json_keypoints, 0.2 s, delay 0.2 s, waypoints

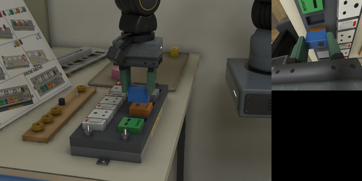R 425 352 112, 0 -1 -100, 99 -15 0, 44. Base. Camera 345 1098 381, 11 -93 -35, -99 -11 -1
{"arm": {"points": [425.3, 353.2, 232.5, 393.3, 357.2, 112.6, 456.3, 347.6, 112.4]}, "base": [0.0, 0.0, 0.000]}

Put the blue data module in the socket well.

{"arm": {"points": [428.5, 371.4, 207.7, 401.1, 374.7, 87.8, 454.5, 368.3, 87.5]}}
